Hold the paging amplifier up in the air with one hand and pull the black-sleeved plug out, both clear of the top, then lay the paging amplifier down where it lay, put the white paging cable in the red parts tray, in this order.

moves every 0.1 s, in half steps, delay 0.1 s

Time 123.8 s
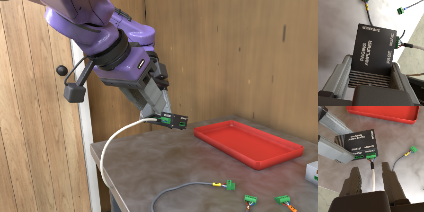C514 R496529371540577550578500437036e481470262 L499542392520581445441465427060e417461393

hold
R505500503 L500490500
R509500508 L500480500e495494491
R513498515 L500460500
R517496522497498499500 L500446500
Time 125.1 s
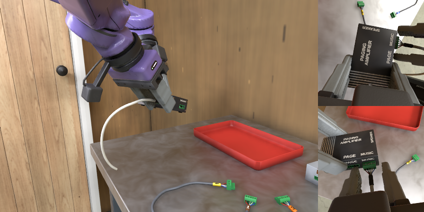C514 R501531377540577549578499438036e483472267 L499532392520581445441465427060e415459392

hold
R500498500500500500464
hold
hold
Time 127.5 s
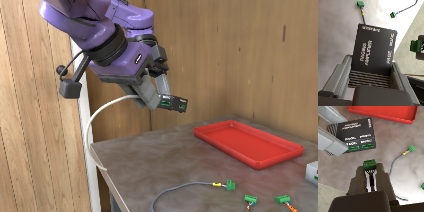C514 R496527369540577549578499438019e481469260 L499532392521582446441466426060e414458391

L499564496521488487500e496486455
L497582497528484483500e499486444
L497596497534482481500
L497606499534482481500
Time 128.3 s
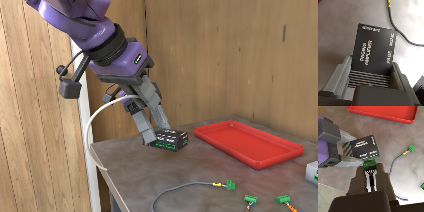C514 R496527369540577549578499438019e481469260 L499558391541587472450496414060e416457382

L496554499
L497532499
L499518498502500499534
L500506500
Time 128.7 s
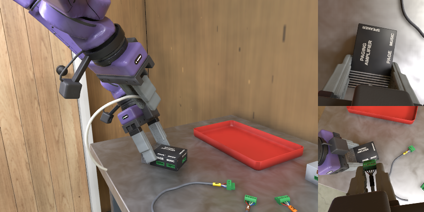C514 R496527369540577550578499438019e481469260 L498566391543587476452500413065e419459383

hold
hold
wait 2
L500486500500502500500
R500498500500498500500 L499470498500508500500
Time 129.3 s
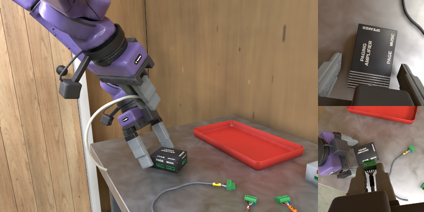C514 R496527369540577549578499438019e481469260 L498566391543587477451500413094e419459383

R500498500500496500500 L499444498502518499500
R500498500500494500500 L501424496503528501500
R500500500500492500500 L502420493505538503500
R502500499500488500500 L503424491505546503460
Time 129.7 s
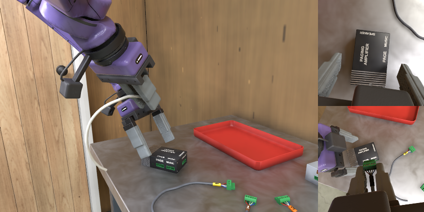C514 R496527369539577550580499440019e481469260 L499557391540588473442501419094e416457381

R502500499500486500500 L505436490505550503460e494498500
R504500499502482499500 L507444489505552503460
R502500499502480499500 L507450489505552503472
R502500499500480500500 L505452490507552502500
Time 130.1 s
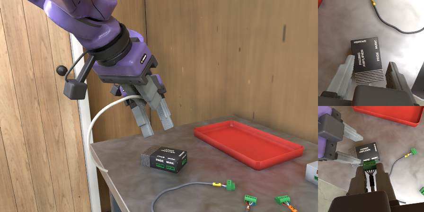C514 R496527369535577554585499447019e483471257 L499548389531589466423503436039e415457382

R501500497500478500500 L506452492507552502500
R502500499500478500500 L506452492507552502500
R502498499500478500500 L506452494505552503500
R502500499501480502500 L506452492505552503500
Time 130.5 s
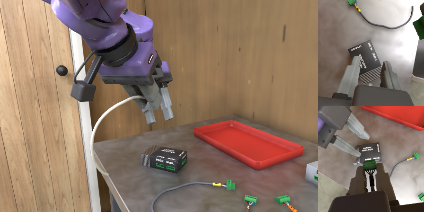C514 R496527369529577557590499456019e485474255 L500541388520591463409504460036e416458384

R501500497501482502500 L506452492505552503500e519514513
R501500497500484500500 L506452494507552502500
R501498497500486500500 L506452492507552502500
R500500500500490500500 L506452492507552502500
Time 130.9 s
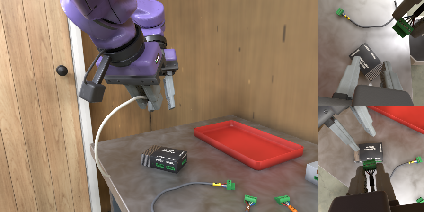C514 R496527369524577560593499464019e486476253 L501535387510592461402503482036e418459386

R500500500500492500500 L504452492505552503500
R500500500 L503454491505552503500
R500500500500496500500 L499456484505550503500
L496458474504548501500
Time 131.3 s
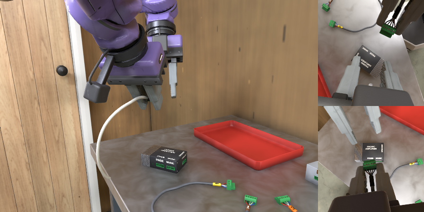C514 R496527369521577560595499468019e487477252 L502527386499593463400502509036e421462388

L492468467504540501500
L490476468503530501500
L492486475
hold
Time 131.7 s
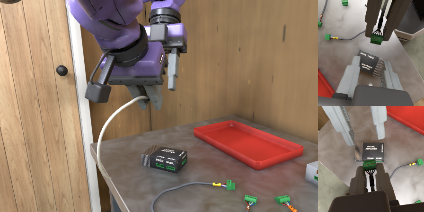C514 R496527369521577561595499468019e487478252 L501522381490594466405501530036e423463386

hold
hold
hold
L496508493
L494518487502500499500
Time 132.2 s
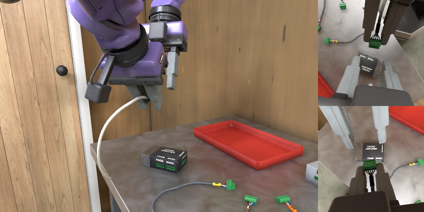C514 R496527369521577561595499468019e487478252 L500522380490594466405501531036e423463386

L491528478
L490534474e495490477
L490530474
L493524477
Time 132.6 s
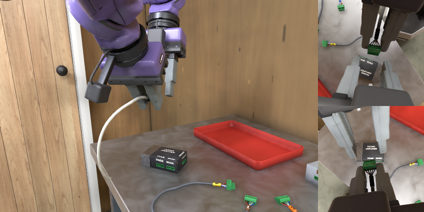C514 R496527369521577561595499468019e487478252 L499527377490594467405501532036e422462384

L495514485
hold
hold
hold
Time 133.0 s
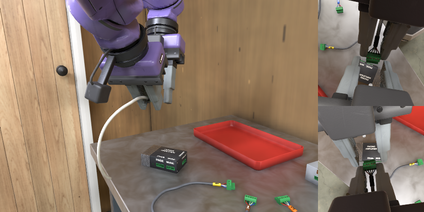C514 R496527369521577561595499468019e487478252 L498528375490594467405501531036e422461382

hold
L499500498500500500464
hold
hold
hold
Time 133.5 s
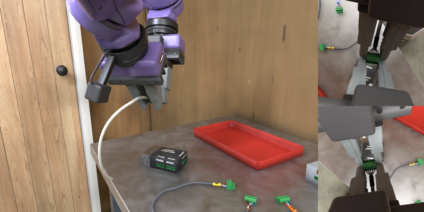C514 R497527369521577561595499468019e487478252 L498528375490594467405501532018e422461382

hold
L500500500
hold
hold
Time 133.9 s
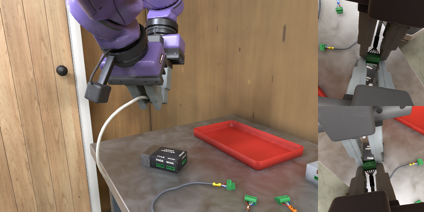C514 R497527369521577561595499468019e487478252 L498528375490594467405501532018e422461382

R500498500500500500517
hold
hold
R500500500
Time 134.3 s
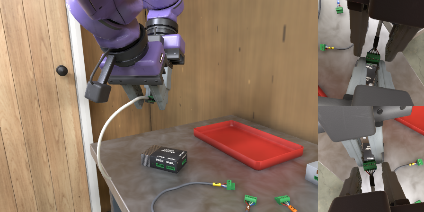C514 R497527369521577561595499468036e487478252 L498528375490594467405501531018e422461382

R499498498
R498492492
R495480485
R488460470
R484442457 L500498500
R481422447 L506496505501496497500
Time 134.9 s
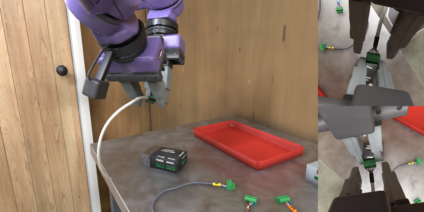C514 R496524366521577561595499468036e486477248 L498529375490594467405501531018e422461382

R480410443 L512490513503490497500
R480402445 L527484525508478491500
R482406451500500500540 L539478536511468488500
R483422461498500501540e493502473 L550476545514460485500
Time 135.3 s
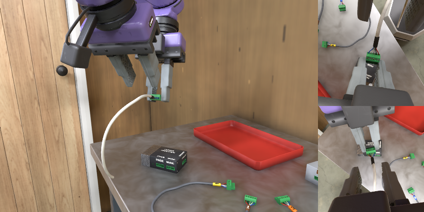C514 R493513359521576561595499468036e483475242 L500527376493594468404502528018e422461382

R489442472498500501540e512522486 L554474552515456482500
R495466483500500500525e520526496 L557478555517454482500
L560482556517454482500
R501494497 L561484558517454482500
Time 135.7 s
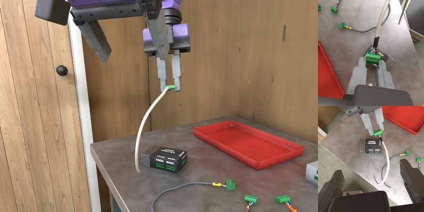C514 R491503354521577560595499468094e483476239 L507524383506597475401508507018e422461381

L558488557517454482500
L559488559517452480500
L559490559517452480500
L559490559517452480500
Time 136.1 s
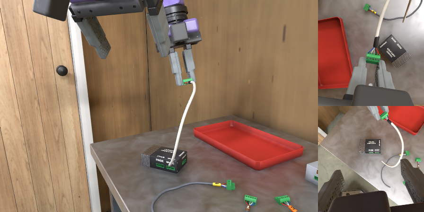C514 R491502354521576561595499468094e484477238 L517522392521597488403519482018e425463378

L557492560517452482500e522520489
L556492558517452482500e525524492
L555490560517452482500e527526498
L555490560517454482500e530530501
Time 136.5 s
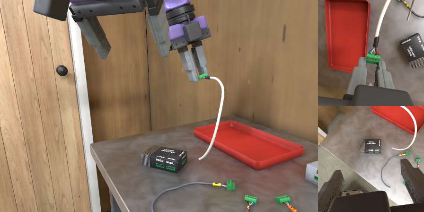C514 R491502354521576561595499468094e484477238 L526520401531595503413530461018e429466376

L555490560517454482500e531534505
L555492560517452482500e535538506
L555492560517452482500e539546504
L554498558517452482500e545556502
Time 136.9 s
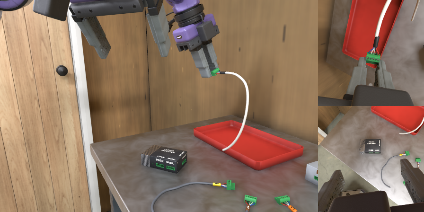C514 R491502354521576561595499468094e484477238 L533519409536592517425539447018e432470377

L551512555515452482500
L544538545515456487500
L535564537510460491500
L523588533505468496500
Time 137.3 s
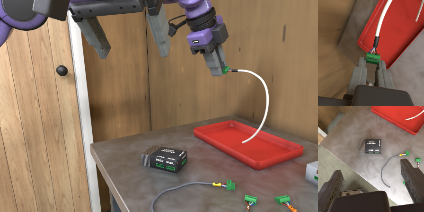C514 R491502354521576561595499468094e484477238 L541521418537586535446550433018e441482378

L512600532502476499500
L500608534499482503500
L493608536499488503500
L490608535497490505500
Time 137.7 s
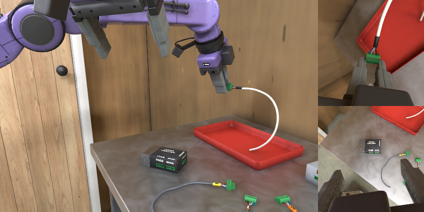C514 R491502354521576561595499468094e484477238 L544536423533586540455551427018e445490379

L488606535497490505500
L489604533495490506500
L489600531495492506500
L491592526497492505500
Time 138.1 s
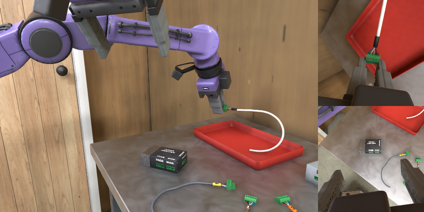C514 R491502354521576561595499468094e484477238 L542551428528587540458549424018e447496382

L492582521
L495566512499496503500
L498550507
L499530503
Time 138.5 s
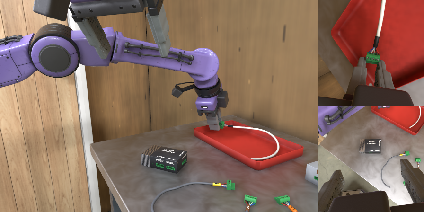C514 R491502354521576561595499468094e484477238 L541564431525588540459547422018e448502384

hold
hold
hold
L499500498500500500512
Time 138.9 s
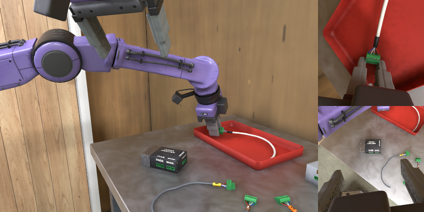C514 R491502354521576561595499468094e484477238 L541566431525588540459547422018e448503384

hold
L500500500
L500500500
hold
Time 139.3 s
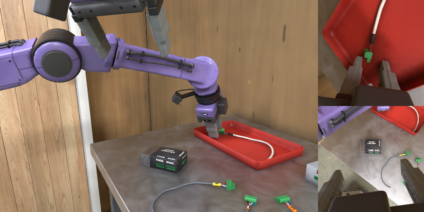C514 R491502354521576561595499468094e484477238 L541566431525588540459547422030e448503384

L497494499
L497482497
L492460494
L488438489
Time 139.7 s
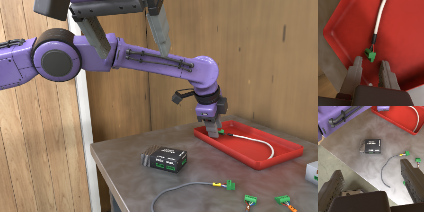C514 R491502354521576561595499468094e484477238 L541565431525588540459547422030e448501384

L476416483
L462402474500500500540e464398474
L450396468500500500540e451384478
L444394463500500500540e443384485
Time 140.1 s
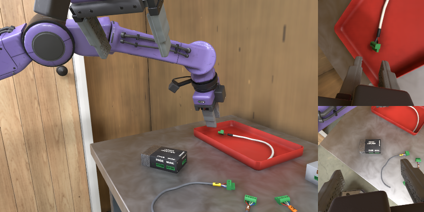C514 R491502354521576561595499468094e484477238 L538556429525588540459547422039e446493381

L449408466501500502525e445404492
L459428471e455428496
L473454481
hold
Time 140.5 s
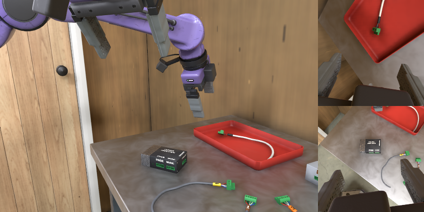C514 R491502354521576561595499468094e484477238 L530540424525588540459548422094e436475379

hold
hold
hold
hold
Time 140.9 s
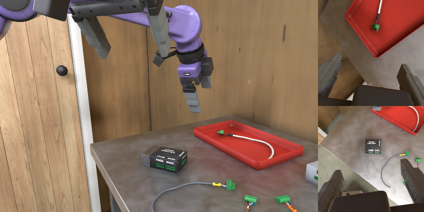C514 R491502354521576561595499468094e484477238 L529538423525588540459547422094e436474379

hold
hold
hold
hold
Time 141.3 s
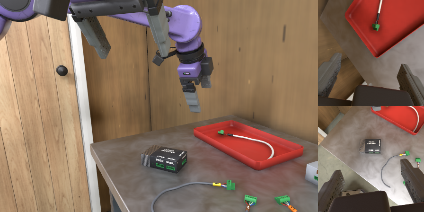C514 R491502354521576561595499468094e484477238 L529538423525588540459547422094e436474379

hold
hold
hold
hold
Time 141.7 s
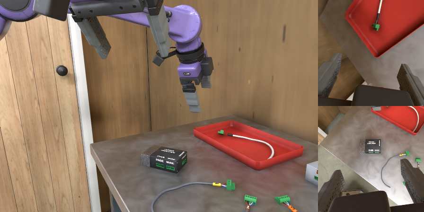C514 R491502354521576561595499468094e484477238 L529538423525588540459547422094e436474379

done
